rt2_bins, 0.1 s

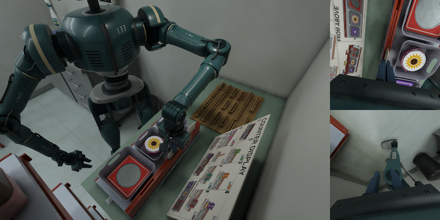R 114 -315 565, -7 41 -91, -100 2 8, 30. L 466 95 939, 1 0 -100, -91 -42 -1, 1. Base. Camera 765 -77 1509, -64 30 -71, 45 89 -3

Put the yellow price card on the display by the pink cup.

0 128 128 128 128 128 128 186 128 128 128 128 128 128 199 128 128 128
